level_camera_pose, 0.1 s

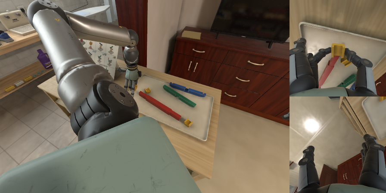R 492 305 135, 0 100 0, -42 0 91, 126, tips 0 -75 145, 23 74 147, 0 74 147, -23 74 147. L -72 528 559, 0 100 1, 34 -1 94, 28, tips 0 24 144, 23 -85 142, 0 -22 146, -23 -78 145. Base. Head 65 48. Camera 599, 0 75 67, 100 0 0
R623576284500600500458500591126t500500500i500500500m500500500r500500500 L482632390500600501534499594028t500500500i500500500m500500500r500500500 B500500500 E500500

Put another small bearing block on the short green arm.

L477625390499600500525500597012t500481493i500505503m500529487r500501500
